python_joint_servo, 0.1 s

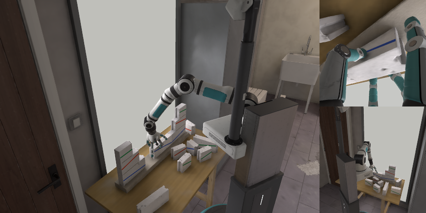R joints -44 69 76 -23 42 35, 529 362 117, 13 -25 -96, 89 46 0, 50, tips 0 -33 147, 92 -30 144, 18 27 146, -18 27 147, -89 -29 145. Torso joints 836. Base. Camera -742 904 1141, 81 -37 -45, -43 -90 -3
arm.servo_j([-0.768, 1.212, 1.324, -0.407, 0.729, 0.609])
arm.gripper.move(0.050)
arm.move_thumb(0.000, -0.033, 0.147)
arm.move_index(0.092, -0.030, 0.144)
arm.move_middle(0.018, 0.027, 0.146)
arm.move_ring(-0.018, 0.027, 0.147)
arm.move_little(-0.089, -0.029, 0.145)
torso.move(0.836)
base.move(0.000, 0.000, 0.000)

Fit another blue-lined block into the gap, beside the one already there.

arm.servo_j([-0.767, 1.195, 1.336, -0.406, 0.732, 0.607])
arm.gripper.move(0.057)
arm.move_thumb(0.000, -0.038, 0.146)
arm.move_index(0.096, -0.031, 0.142)
arm.move_middle(0.022, 0.031, 0.146)
arm.move_ring(-0.022, 0.031, 0.147)
arm.move_little(-0.093, -0.030, 0.143)
